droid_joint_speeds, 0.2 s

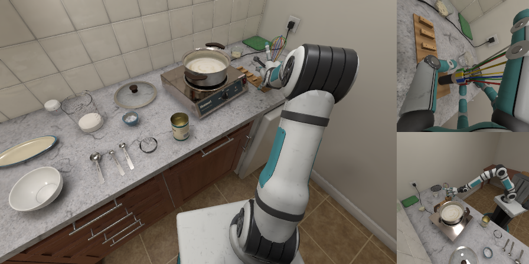R joints 26 32 99 1 -20 83, 767 -347 128, 84 -42 -35, -41 -91 10, 50, tips 0 -33 146, 112 -37 129, 19 27 146, -20 27 147, -110 -36 132. Torso joints 613. Base. Camera 17 171 642, 61 -11 -79, -18 -98 0

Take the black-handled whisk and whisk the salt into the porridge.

[0.00, 0.01, -0.01, -0.01, 0.00, 0.01, 0.67, 0.000, 0.000, 0.000, 0.000, 0.000, 0.000, 0.000, 0.000, 0.000, 0.000, 0.000, 0.000, 0.006, 0.000, 0.006, 0.000, 0.000, 0.000, 0.00]
